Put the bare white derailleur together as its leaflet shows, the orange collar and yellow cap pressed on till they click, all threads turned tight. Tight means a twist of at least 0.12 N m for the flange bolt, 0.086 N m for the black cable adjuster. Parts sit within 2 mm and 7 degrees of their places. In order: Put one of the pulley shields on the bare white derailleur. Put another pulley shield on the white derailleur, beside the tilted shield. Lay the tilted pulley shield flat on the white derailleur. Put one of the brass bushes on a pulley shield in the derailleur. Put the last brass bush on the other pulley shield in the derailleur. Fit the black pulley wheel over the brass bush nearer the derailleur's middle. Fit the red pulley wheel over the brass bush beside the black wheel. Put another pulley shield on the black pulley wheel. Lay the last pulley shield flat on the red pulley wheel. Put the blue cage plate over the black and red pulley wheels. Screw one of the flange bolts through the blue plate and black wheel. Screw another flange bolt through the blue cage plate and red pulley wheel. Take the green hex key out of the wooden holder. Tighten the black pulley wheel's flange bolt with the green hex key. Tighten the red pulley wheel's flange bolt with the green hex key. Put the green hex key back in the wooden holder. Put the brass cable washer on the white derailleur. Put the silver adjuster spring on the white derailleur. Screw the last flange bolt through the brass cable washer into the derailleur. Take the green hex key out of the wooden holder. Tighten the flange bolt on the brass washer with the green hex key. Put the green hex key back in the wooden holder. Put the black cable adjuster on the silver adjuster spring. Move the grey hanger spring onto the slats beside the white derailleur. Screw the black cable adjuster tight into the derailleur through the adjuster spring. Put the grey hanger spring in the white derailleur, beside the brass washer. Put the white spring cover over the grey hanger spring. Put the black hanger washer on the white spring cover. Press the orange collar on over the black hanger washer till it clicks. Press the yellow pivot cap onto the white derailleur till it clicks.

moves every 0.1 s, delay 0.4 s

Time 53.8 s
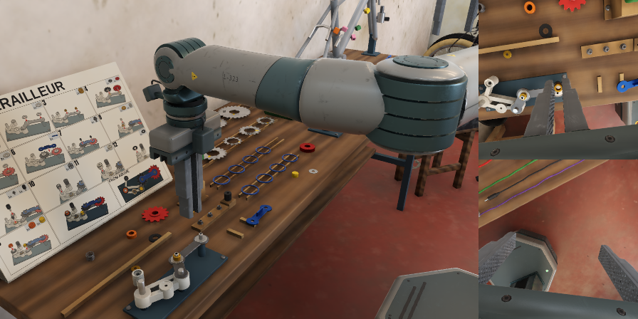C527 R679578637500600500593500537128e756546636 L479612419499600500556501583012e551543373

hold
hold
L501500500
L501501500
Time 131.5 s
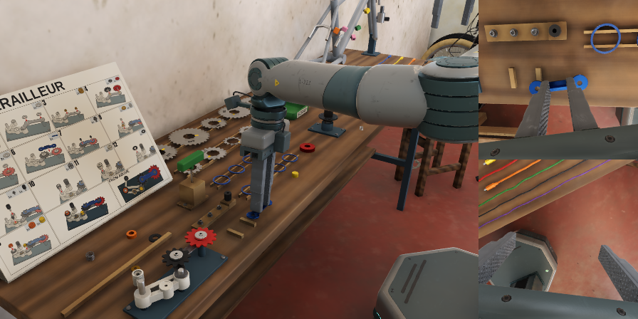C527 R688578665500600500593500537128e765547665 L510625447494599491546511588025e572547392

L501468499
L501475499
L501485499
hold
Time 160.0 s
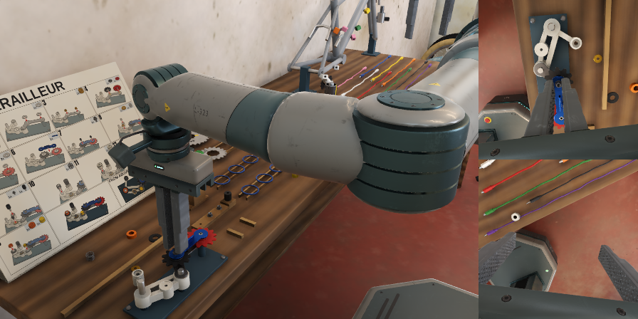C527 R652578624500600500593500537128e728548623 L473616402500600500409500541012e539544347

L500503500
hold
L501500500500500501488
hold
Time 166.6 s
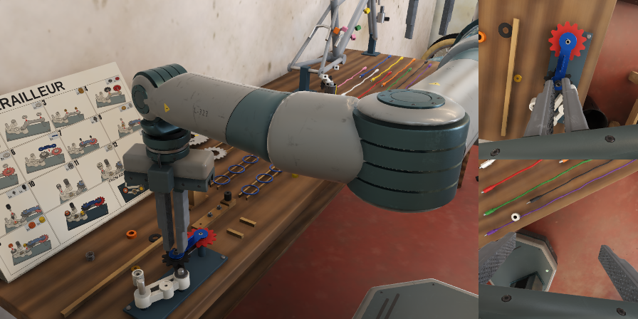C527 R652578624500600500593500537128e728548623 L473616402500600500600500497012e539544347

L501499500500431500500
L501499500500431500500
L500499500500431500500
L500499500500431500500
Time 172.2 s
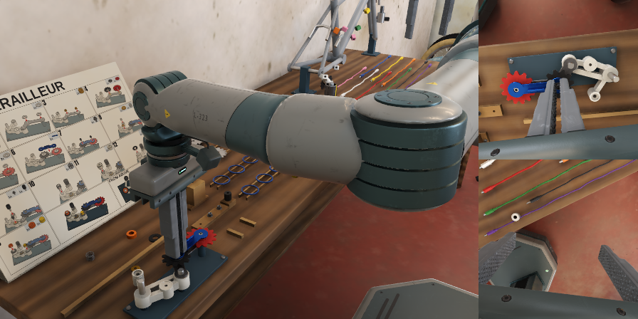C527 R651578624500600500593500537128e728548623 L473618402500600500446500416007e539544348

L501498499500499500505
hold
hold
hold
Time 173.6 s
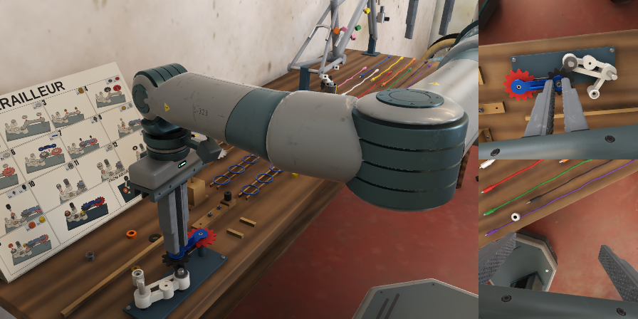C527 R652578624500600500593500537128e728548623 L474615403500600500452500412012e539544348

L510499532500438500500e483518514
L510500532500438500500
L510500532500437500500
L510501532500436500500
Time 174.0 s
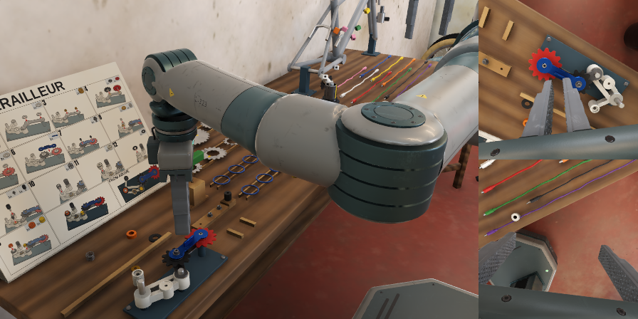C527 R651578624500600500593500537128e728548623 L476613412500600500515500401015e535548350

L511502532500435500500
L510504533500435500500
L511505533500435500500
L510507533500435500500
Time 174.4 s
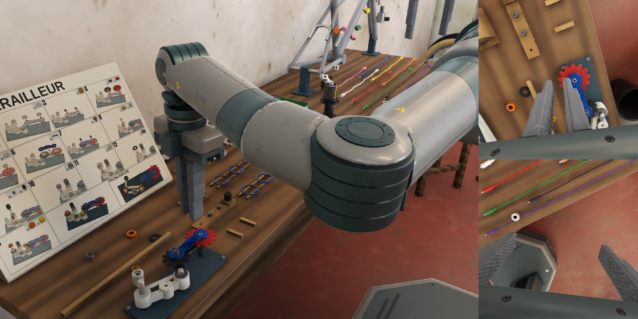C527 R652578624500600500593500537128e728548623 L479613422500600500576500435015e530554354

L510510531500435500500e484517522
L509514530500434500500e486518521
L509517526501436500500
L507519519501450500500
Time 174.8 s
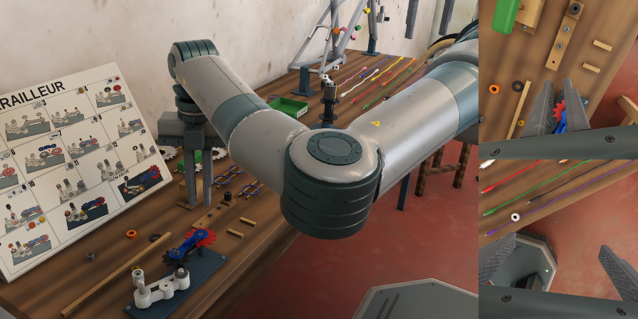C527 R652578624500600500593500537128e728548623 L482615435500600500599500512015e523562362

L504518510501467500500
L502513504500483500500
hold
L501502500
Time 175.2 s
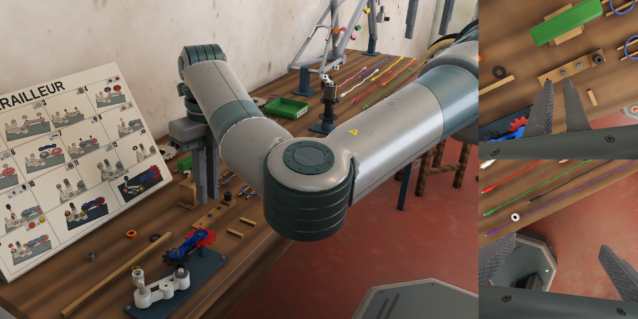C527 R652578624500600500593500537128e728548623 L484619443500600500572501569015e520567367

hold
hold
hold
Le499493499
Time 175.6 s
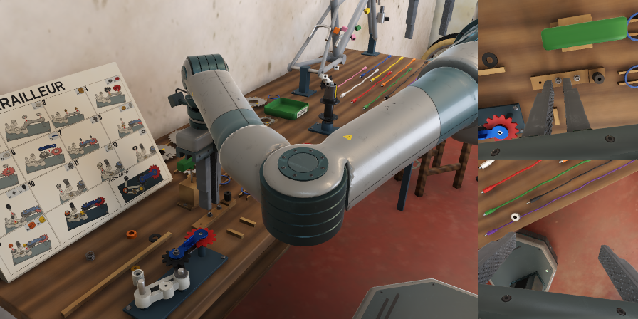C527 R652578624500600500593500537128e728548623 L485623445500600499556501583015e519569369

Le498486498
Le498481497
Le498480497
Le499483497
Le499483497
Le499484498
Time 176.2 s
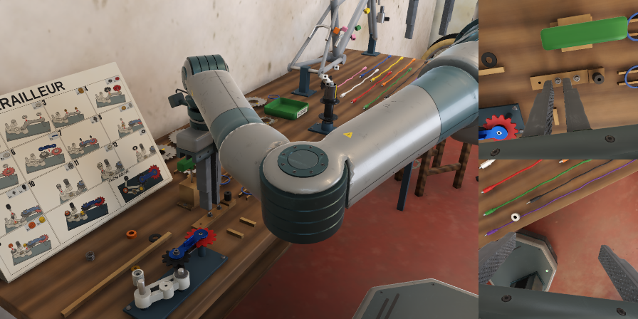C527 R652578624500600500593500537128e728548623 L485623445500600499556500583015e519568369

Le499484498
Le499486499
Le499487499
Le499487499
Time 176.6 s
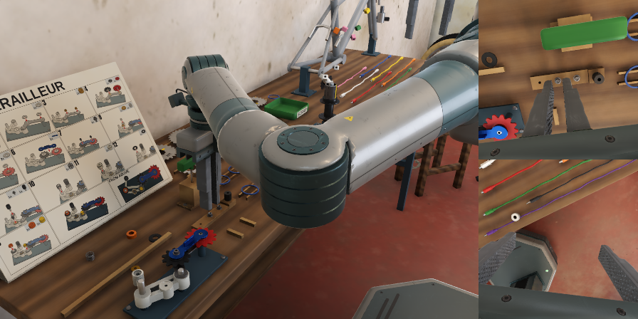C527 R652578624500600500593500537128e728548623 L485623445500600499556501583015e519560367

Le499486499
Le498485501
Le498486501
Le498485500
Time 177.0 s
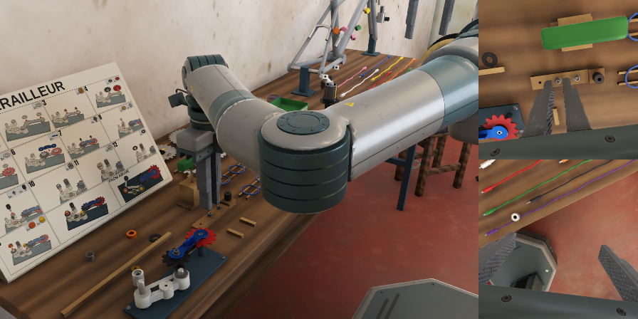C527 R652578624500600500593500537128e728548623 L485623445500600499556500583015e518557367

hold
Re499500501 Le499486501
Le499486502
Le499485503
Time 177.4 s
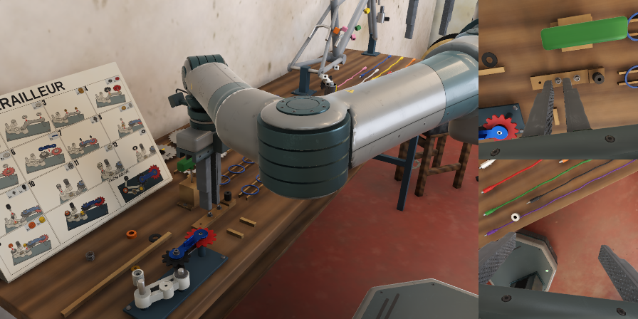C527 R652578624500600500593500537128e728548623 L485623445500600499556501583015e518551367

Le499485503
Le499486502
Le499484503
Le499484503
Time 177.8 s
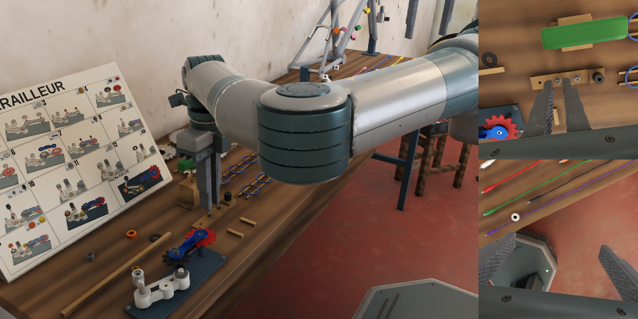C527 R652578624500600500593500537128e728548623 L485623445500600500556500583015e518546367

hold
hold
hold
hold
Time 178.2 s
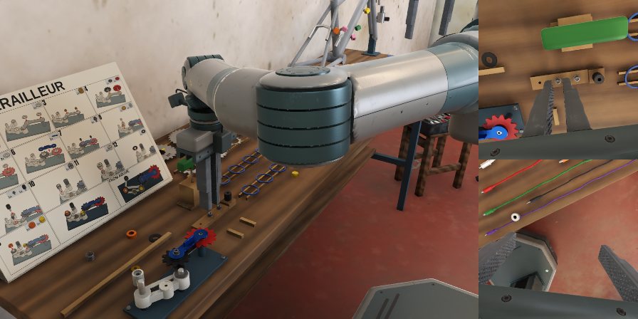C527 R652578624500600500593500537128e728548623 L485623445500600500556500583015e518543368

hold
Re502494499 L500505500e498495502
L500511500
L500514500
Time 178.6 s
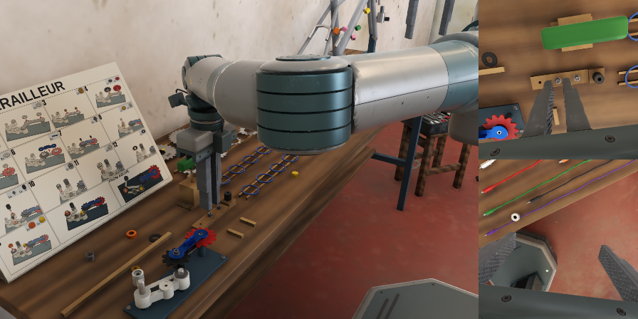C527 R652578624500600500593500537128e728548623 L485623445500600500556500583015e518540368

L500514499
L500510499
L500506499
L501503499
hold
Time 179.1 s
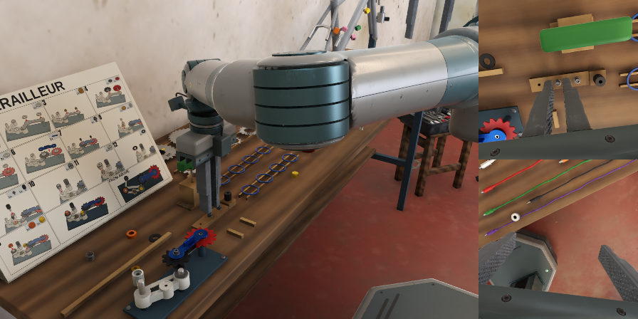C527 R652578624500600500593500537128e728547623 L485627445500600499556500583015e517539369

hold
L501499500501500500485
hold
hold
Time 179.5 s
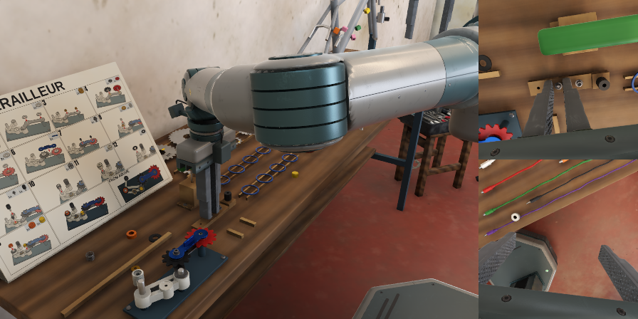C527 R652578624500600500593500537128e728547623 L485629445500600499556500583015e516540369

L500500499
hold
hold
L501491499
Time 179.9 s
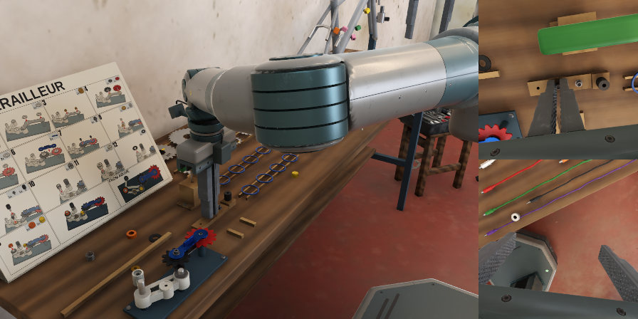C527 R652578624500600500593500537128e728547623 L485629445500600500556500583006e517540369

L501483499500497500500
L500476495500482500500
L500474490499464500500
L499474484500449500500e510497488
L499476480500442500500e513498484
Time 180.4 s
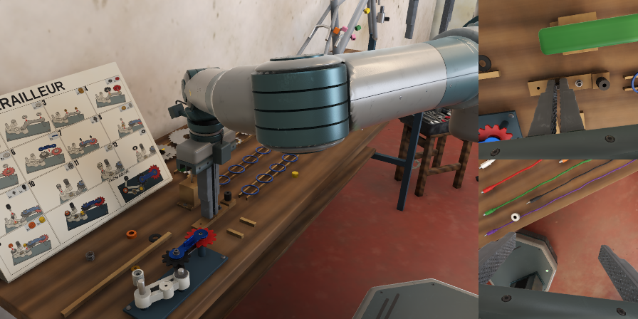C527 R652578624500600500593500537128e728547623 L485628445500600500556500583006e517540368

L499479476500440500500e514501483
L499481474500439500500e514504484
L498482472500439500500e516505482
L498484471500439500500
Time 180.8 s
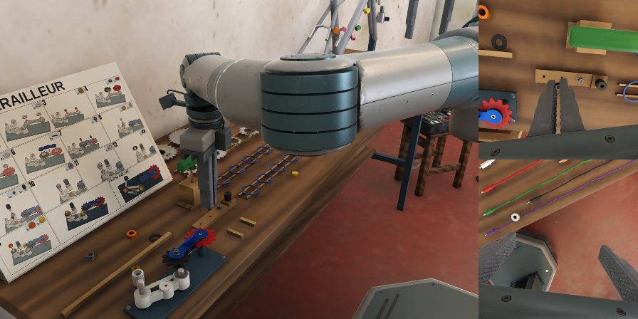C527 R652578624500600500593500537128e728547623 L484620442500600500519500598006e521539365

L498486470500439500500
L498488469500439500500
L498492468500439500500
L498496469500439500500
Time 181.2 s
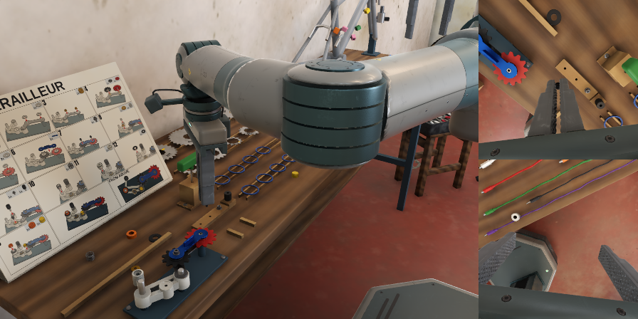C527 R652578624500600500593500537128e728547623 L484614434500600500459500591006e525540360

L499503470500439500500
L499509474500442500500
L499513482500458500500
L500513490500476500500
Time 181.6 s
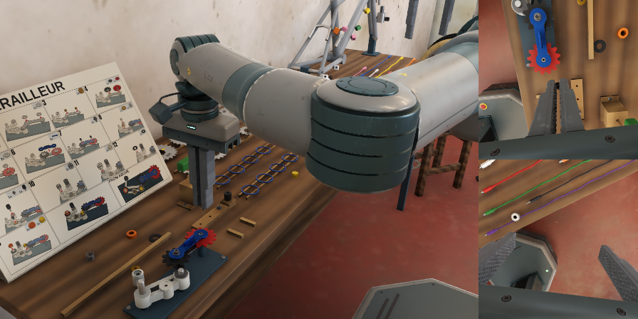C527 R652578624500600500593500537128e728547623 L483610425500600500410499544006e531543354

hold
L501504499
L500500500500499500500
hold
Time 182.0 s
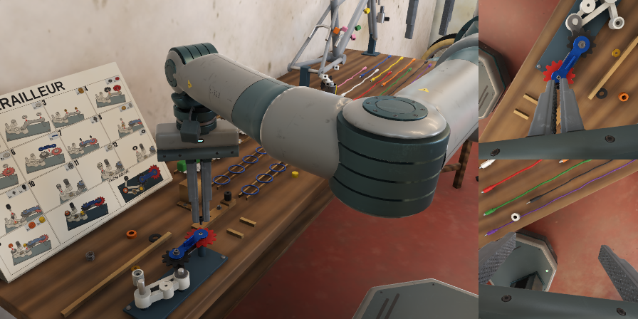C527 R652578624500600500593500537128e728547623 L483613416500600500403500478006e536547349

hold
hold
L501501500500493500500
L501502500500488500500
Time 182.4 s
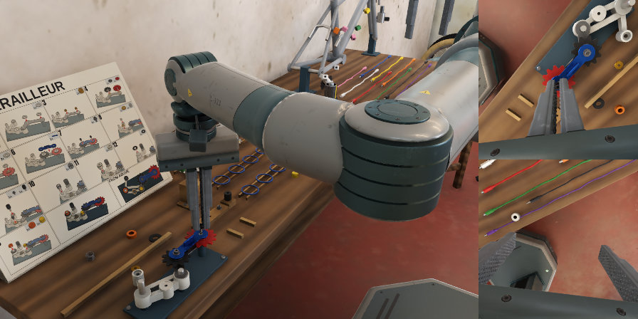C527 R652578624500600500593500537128e728547623 L483615415500600500404500473006e536547349

L501503500500488500500
L501504500
L501506500
L501507500
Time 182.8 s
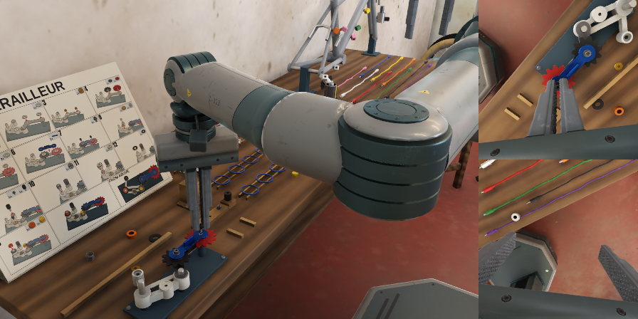C527 R652578624500600500593500537128e728547623 L483615415500600500406500467006e536547349

hold
hold
L501501500
hold
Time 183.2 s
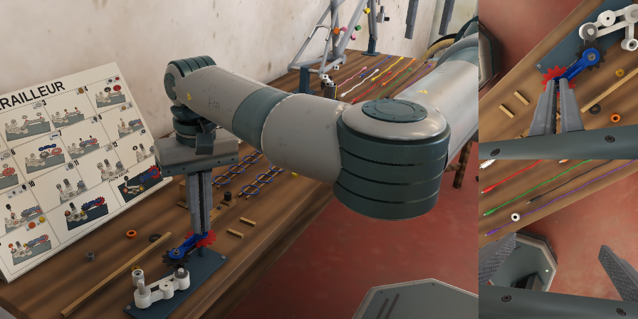C527 R652578624500600500593500537128e728547623 L483617415500600500408500461006e536547349

hold
L501501500500523500500
L501501500500547500500
L501501500500565500500
L501501500500572500500
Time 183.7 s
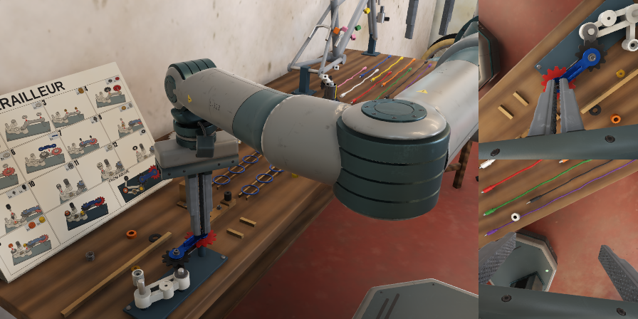C527 R652578624500600500593500537128e728547623 L482617415500600500408500461006e536547349

L501501500500574500500
L501501500500574500500
L501501500500574500500
L501501500500574500500
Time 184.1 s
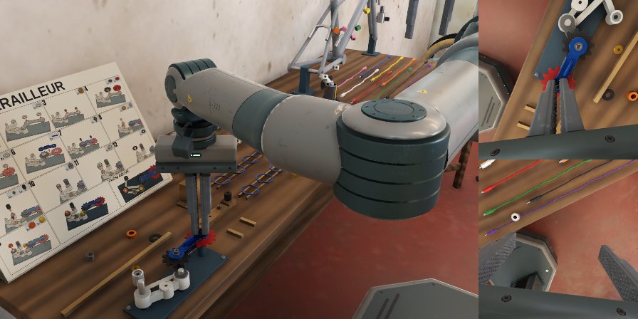C527 R652578624500600500593500537128e728547623 L482617415500600500400500510006e536547349

L501501500500574499500
L501501500500574499500
L501501499500574499500
L501501499500575500500
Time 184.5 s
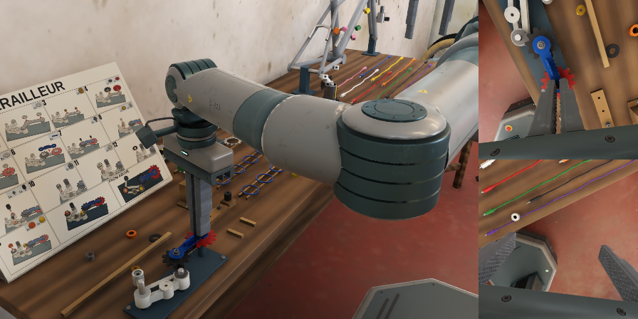C527 R652578624500600500593500537128e728547623 L482618415499600500449500586006e536547349

L501501499500575500500
L501501499500575500500
L501501499500574500500
L501501499500574500500
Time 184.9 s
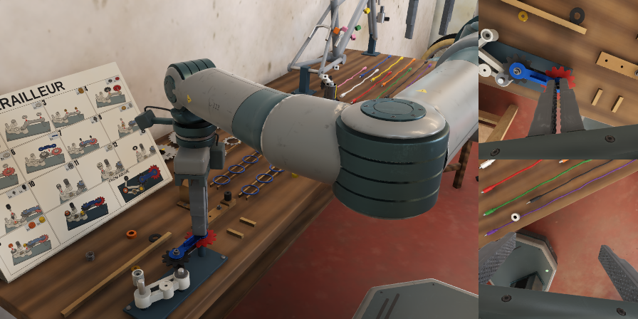C527 R652578624500600500593500537128e728547623 L482618415500600500529500596006e536547349

L501501499500574500500
L501501499500574500500
L501500499500574500500
L501500499500574500500
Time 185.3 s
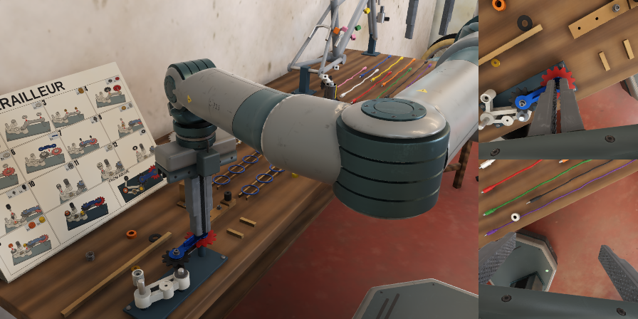C527 R652578624500600500593500537128e728547623 L482618415500600500586500551006e536547349

L501500499500574500500
L501500499500574500500
L501500499500574500500
L501500499500574500500
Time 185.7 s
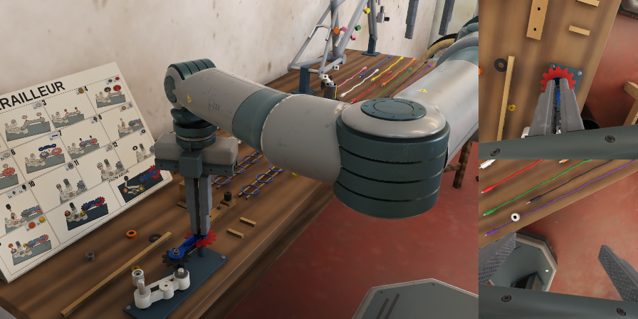C527 R652578624500600500593500537128e728547623 L482618415500600500592500461006e536547349

L501500499500574500500
L501500499500573500500
L500500499500573500500
L500500499500570500500
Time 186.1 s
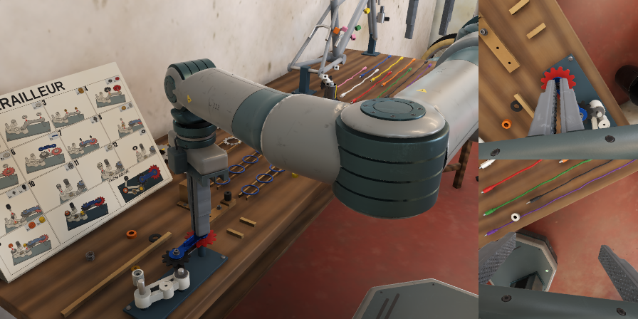C527 R652578624500600500593500537128e728547623 L483618415500600500541500409006e536547350

L500500499500551500500
hold
hold
hold
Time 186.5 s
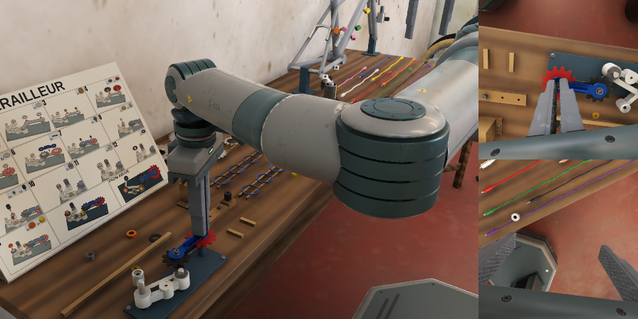C527 R652578624500600500593500537128e728547623 L483618415500600500452500413006e536547349

hold
hold
L501500500500500500510
L501500500500500500506
